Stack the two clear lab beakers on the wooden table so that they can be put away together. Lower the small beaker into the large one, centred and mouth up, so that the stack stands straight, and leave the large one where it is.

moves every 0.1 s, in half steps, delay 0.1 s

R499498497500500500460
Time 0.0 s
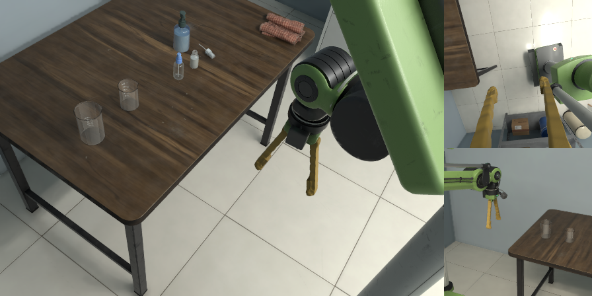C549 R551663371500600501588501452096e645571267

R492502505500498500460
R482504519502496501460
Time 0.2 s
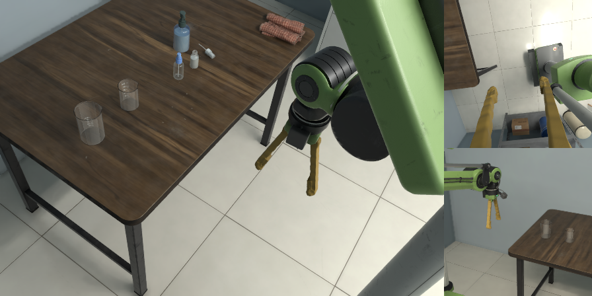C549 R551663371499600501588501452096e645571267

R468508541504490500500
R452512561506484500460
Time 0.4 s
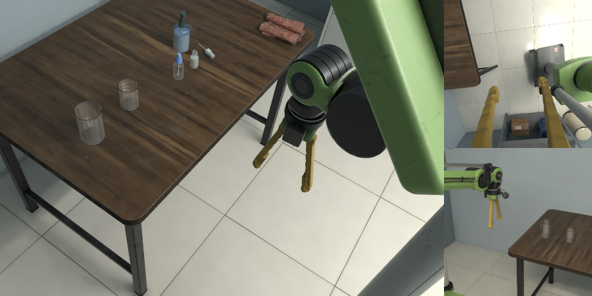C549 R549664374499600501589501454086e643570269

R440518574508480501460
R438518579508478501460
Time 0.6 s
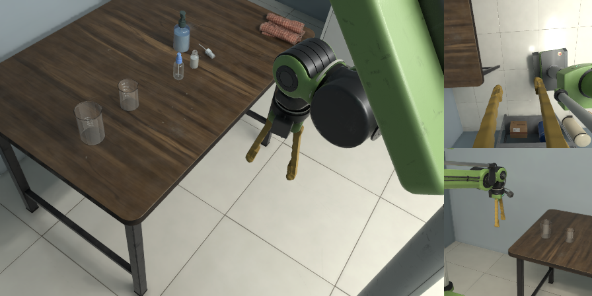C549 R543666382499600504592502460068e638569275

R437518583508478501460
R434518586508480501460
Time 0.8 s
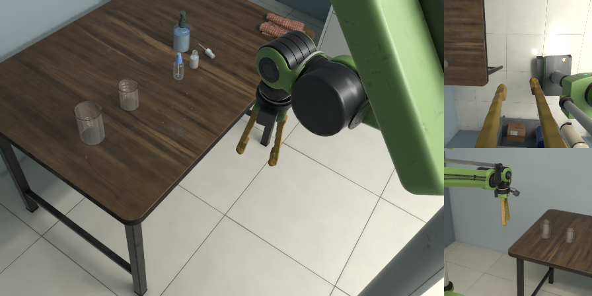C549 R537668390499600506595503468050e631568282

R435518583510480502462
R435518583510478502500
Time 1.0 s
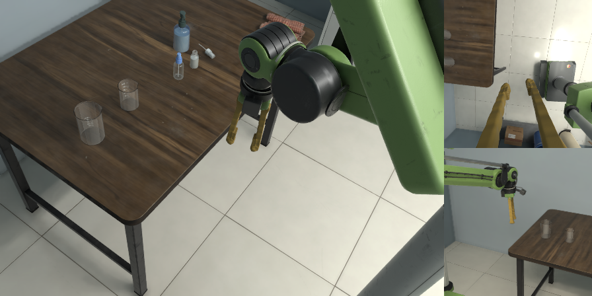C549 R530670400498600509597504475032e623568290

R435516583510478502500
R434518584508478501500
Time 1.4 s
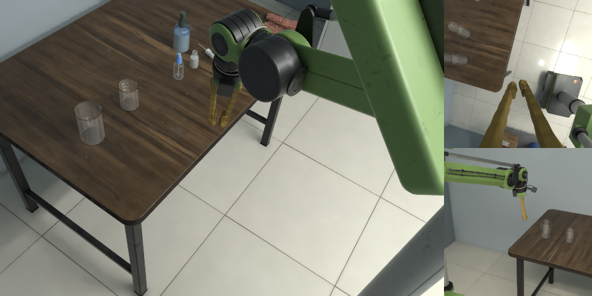C549 R516674418496599514600505492006e610570305

R435518583510478502500
R437518583510478502500
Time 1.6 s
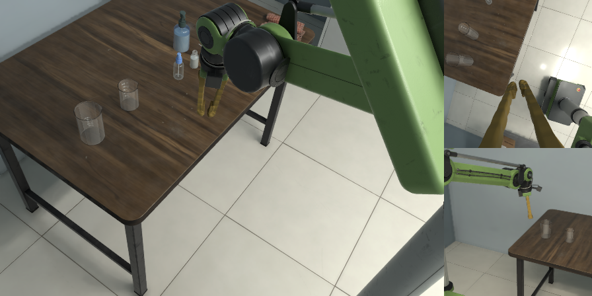C549 R509676427494598516600506500006e603573312

R437518583510480502500
R435516583510480502500
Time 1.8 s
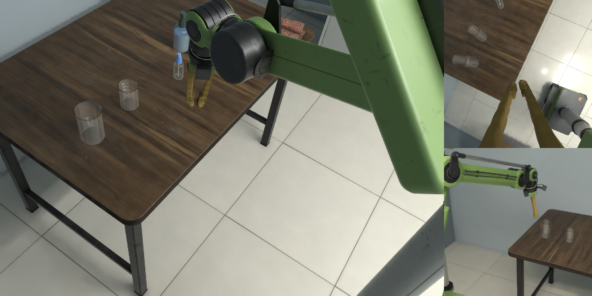C549 R502678436493598519600506508006e597576319

R435516583508478501500
R434518584507478503500
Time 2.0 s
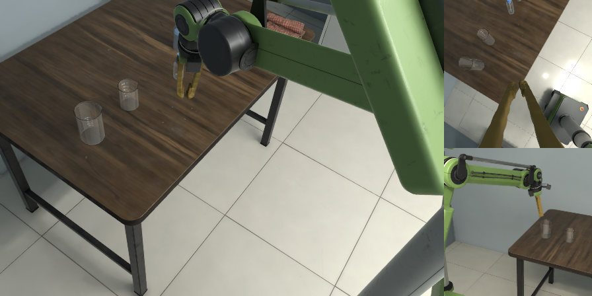C549 R495680446491597521599506516006e591579326

R438518581509478503500
R437518583510480502500
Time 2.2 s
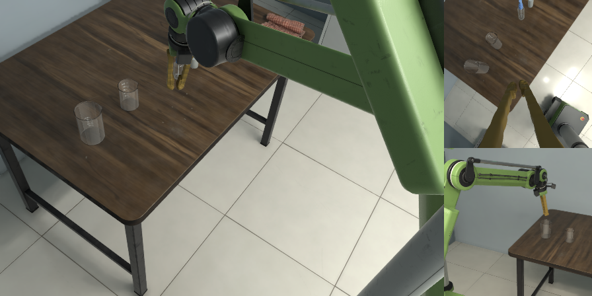C549 R488682455489597522597506524006e585584333

R435518583510480502500
R435522583510478502500
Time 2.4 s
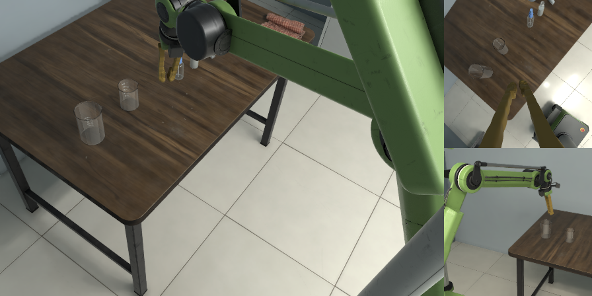C549 R481684464487596524595505531006e580589340

R436524581510478502500
R436530579510478502500
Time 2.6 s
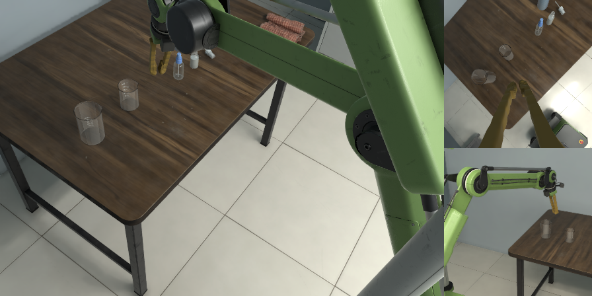C549 R474687473485595526592504539006e575596347

R439536578509480503500
R442542576507480503500
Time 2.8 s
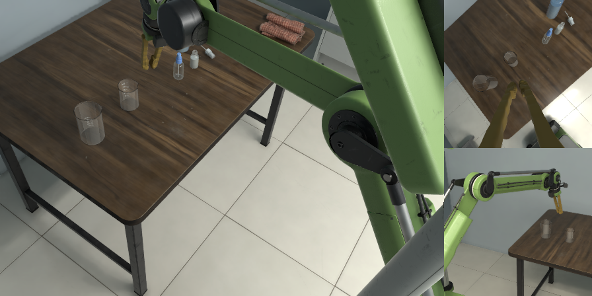C549 R467691482482594528588503547006e569604353

R443548573508478501500
R444558569510478502500
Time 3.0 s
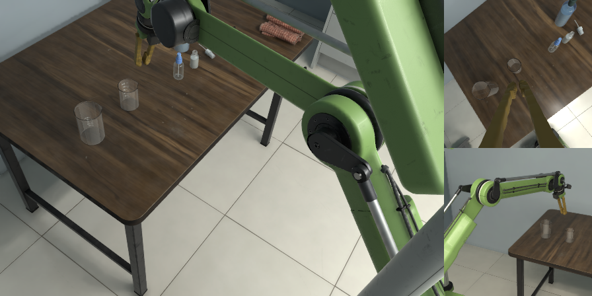C549 R461696490480594528585502553006e564613360

R452568561509482503500
R456578554506488502500
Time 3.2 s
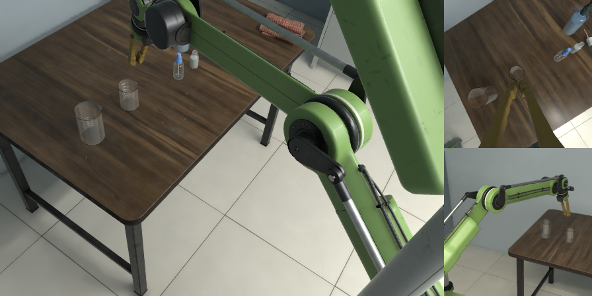C549 R455702497477593529580501560006e560623367

R466582541
R474586529
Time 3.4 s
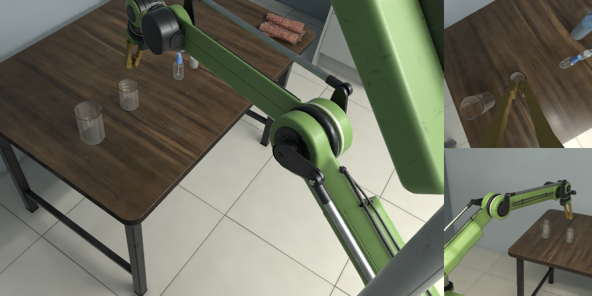C549 R450711503476592530578500563006e556634372

R486570516
R493550508502500501500
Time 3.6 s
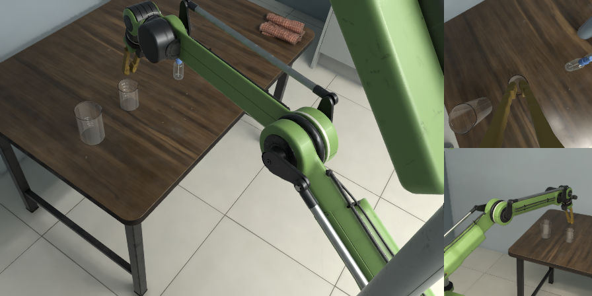C549 R448721506476592530578500563006e553644376

R497526501
hold
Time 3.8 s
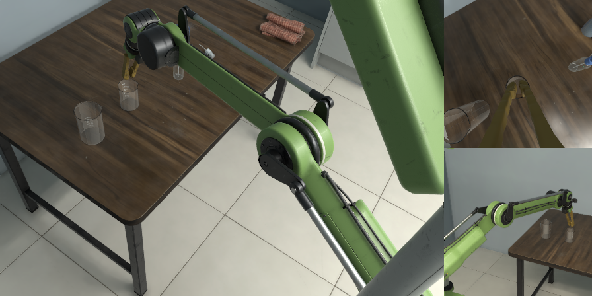C549 R448725507476592530578500563006e552647377

R499500497
hold
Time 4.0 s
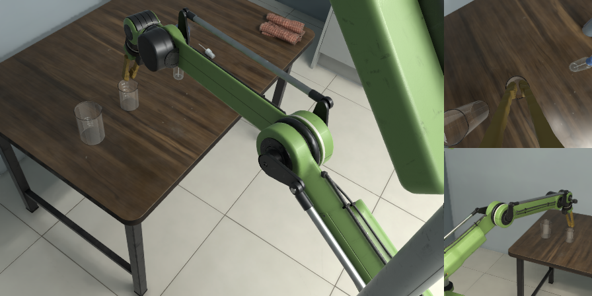C549 R448726507475592530578500563006e552648377

hold
hold
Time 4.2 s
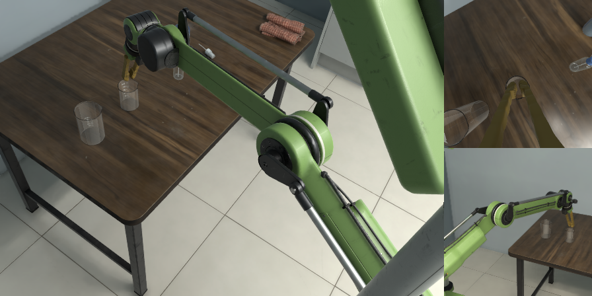C549 R448726507475592530578500563006e552648377

hold
R500496496
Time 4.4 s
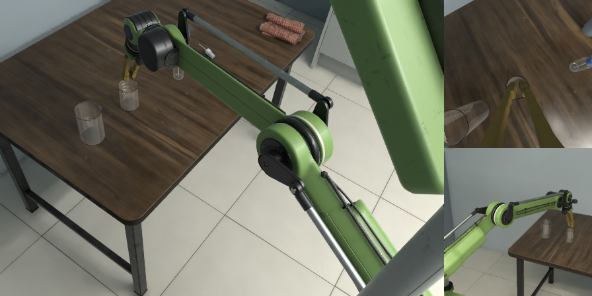C549 R448726507475592530578500563006e552648377

hold
hold
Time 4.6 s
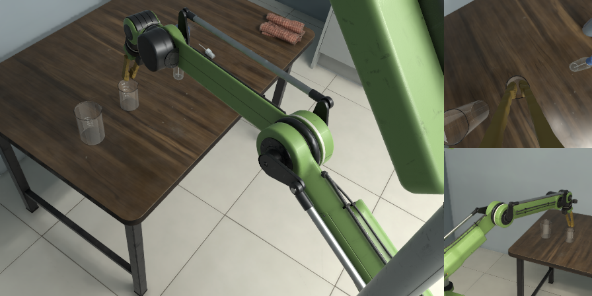C549 R448726506475592530578500563006e552647377

hold
R497512497
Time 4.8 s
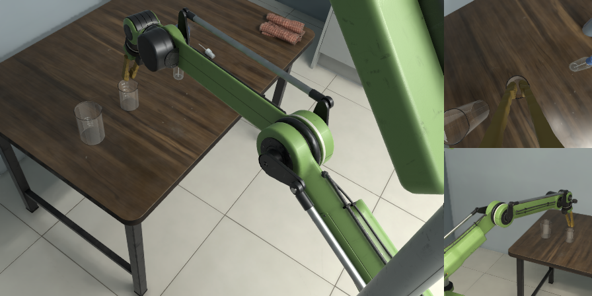C549 R448726506475592530578500563006e552647377

R493526495
R493540497
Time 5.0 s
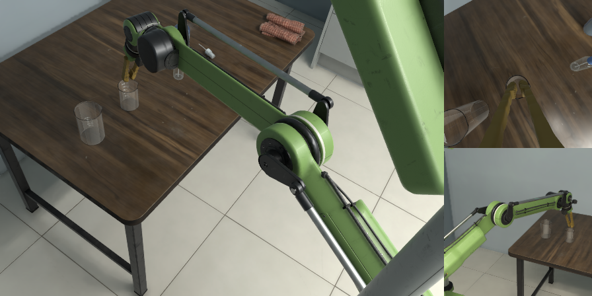C549 R447728506475592530578500563006e552647377

R495544496
R499544497
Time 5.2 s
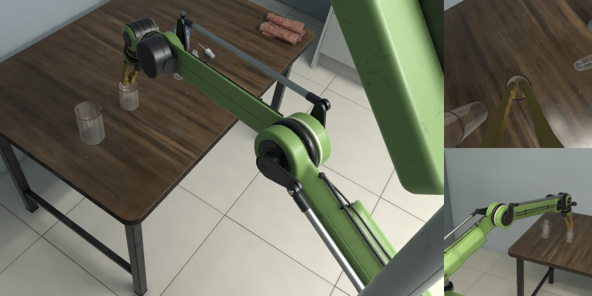C549 R447732506475592530578500563006e552649377

R499536497500500500522
R500520500
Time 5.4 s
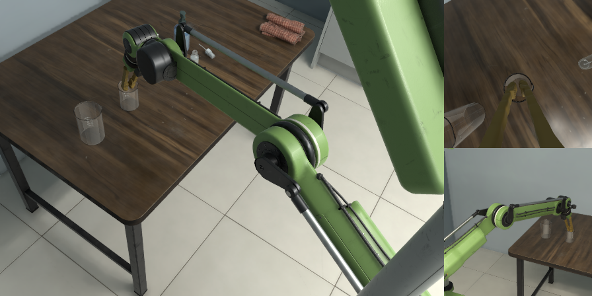C549 R447737506475592530578500563006e551651377

R498508499
hold
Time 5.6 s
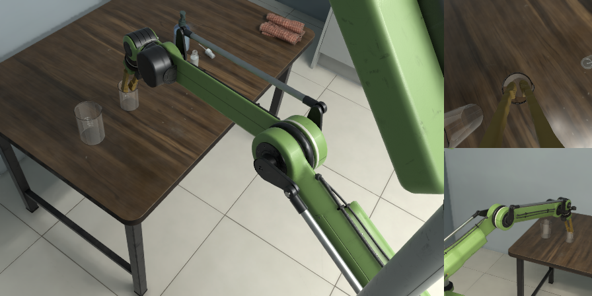C549 R446739506475592530578500563011e551652378

R499500497
hold
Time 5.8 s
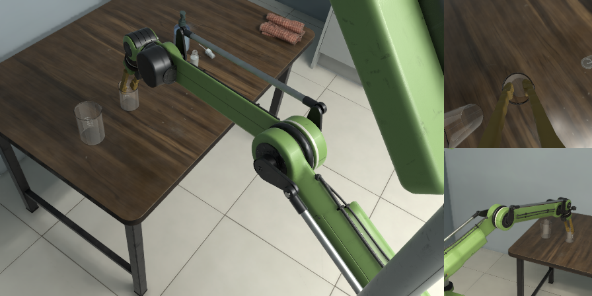C549 R446739506475592530578500563022e551652378

hold
hold
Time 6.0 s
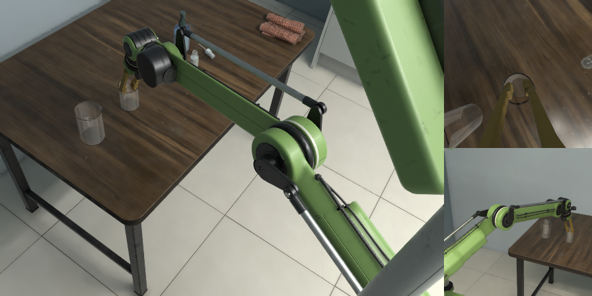C549 R446739506475592530578500563024e551652378

R501484498
R501464498
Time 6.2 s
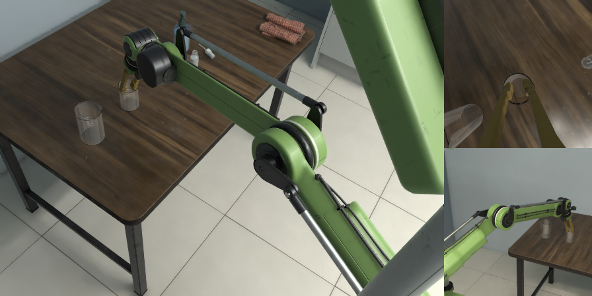C549 R446739506475592530578500563024e551652378

R501438496
R500420496
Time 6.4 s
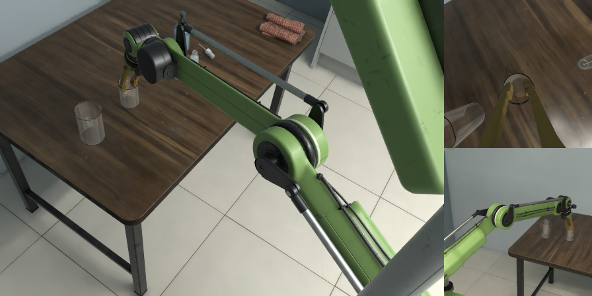C549 R447734506475592530578500563024e551651377

R500404496
R500400496
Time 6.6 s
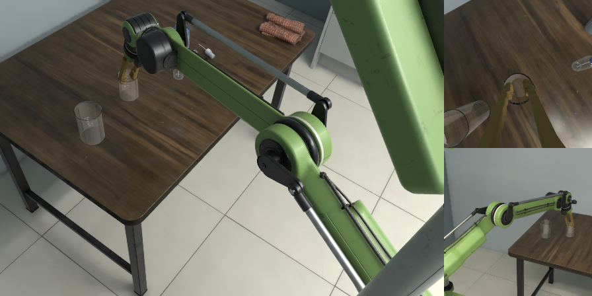C549 R447725506476592530578500563024e552648377

R494402487
R485408473
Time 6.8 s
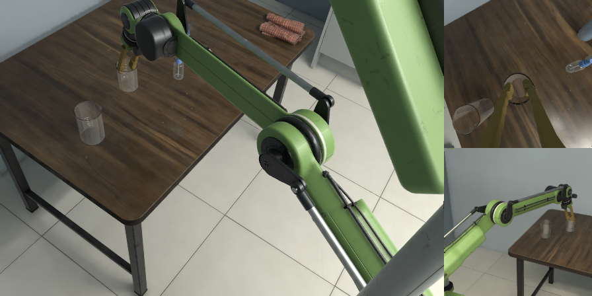C549 R447714505476592530578500563024e552646376

R469428450
R457448433
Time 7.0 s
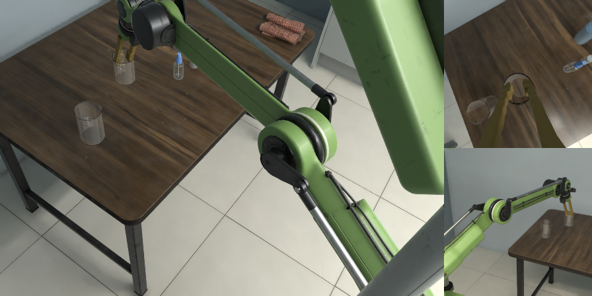C549 R445705502476592530578500563024e552643374

R447468418
R446484416
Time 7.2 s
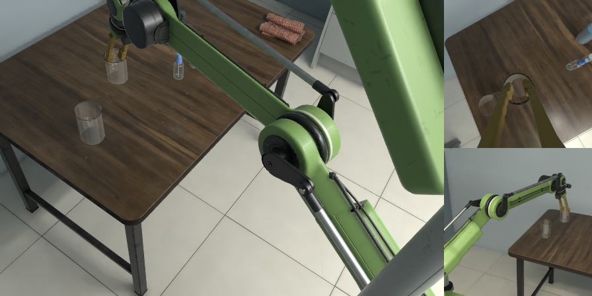C549 R440700494475592530578500563024e551637370

R445494413
R444504415
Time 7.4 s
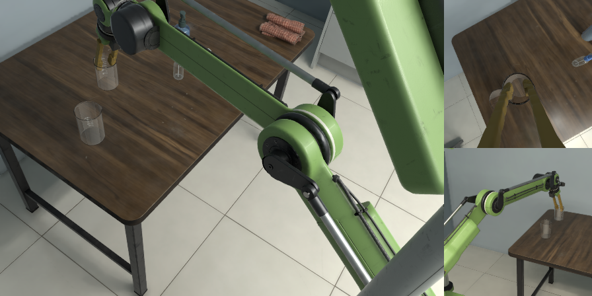C549 R434699485475592531578500563024e550632365

R448514421
R456520430
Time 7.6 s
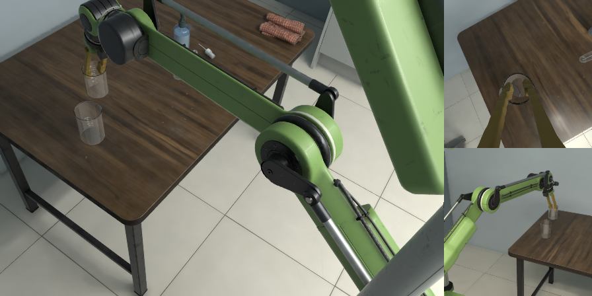C549 R428700476475592531578500563024e548629360

R471522453
R485524477
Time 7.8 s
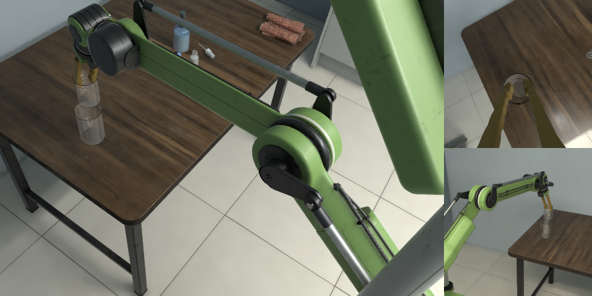C549 R424703469475592531578500563024e546627356

R495514492
R498504495
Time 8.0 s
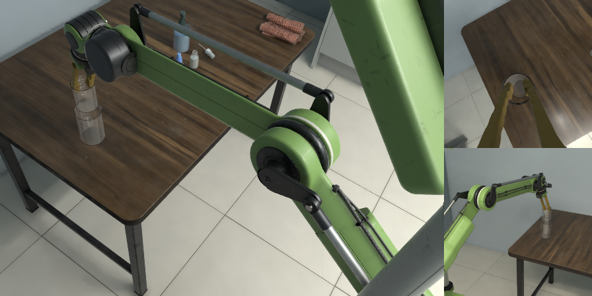C549 R423705468475592531578500563024e545627355

hold
hold
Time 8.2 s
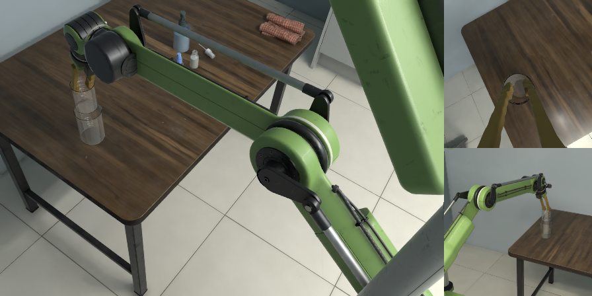C549 R423705468475592530578500563024e545627355

R499512497
R499526497
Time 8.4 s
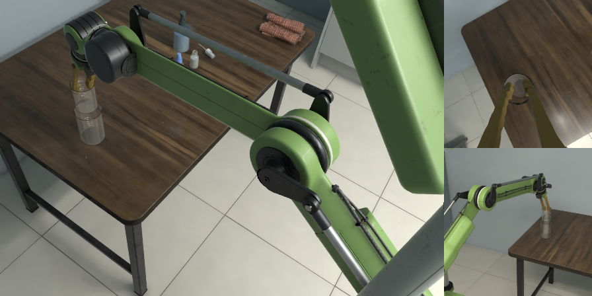C549 R423706468475592530578500563024e545627355

R499542497
R501552498
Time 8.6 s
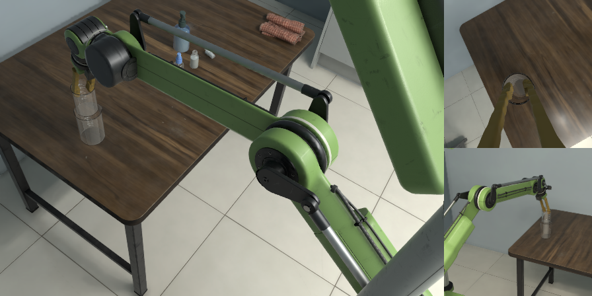C549 R423709468475592530578500563024e545628356

R499564497
R499570497
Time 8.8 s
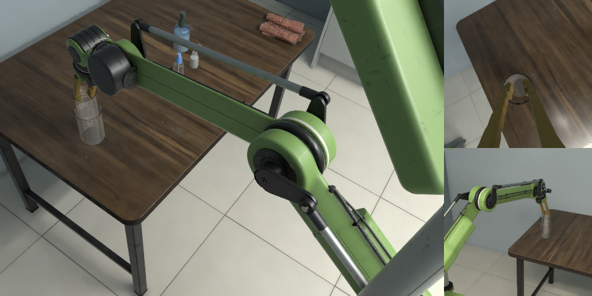C549 R423716468475592530578500563024e544629356

R499564497
R501556498
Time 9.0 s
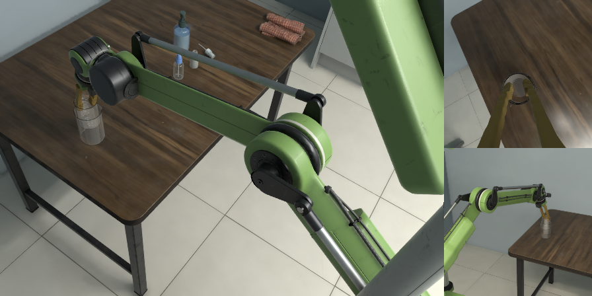C549 R423724467475592531578500563024e543631357

R501544498
R501534498
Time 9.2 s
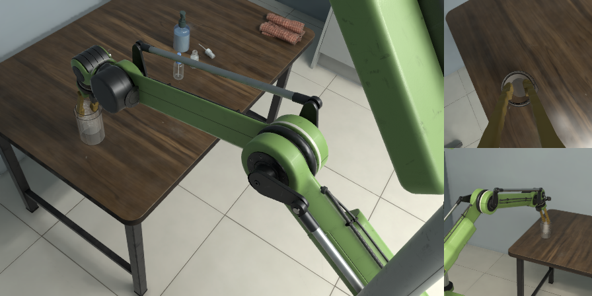C549 R423730468475592531578500563024e543633358

R499528497
R498524499
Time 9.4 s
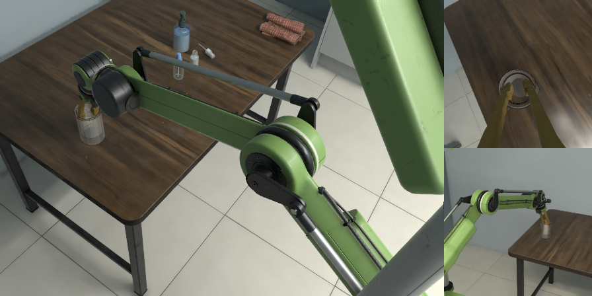C549 R423733468475592530578500563024e542635358

R499520497
R501514498
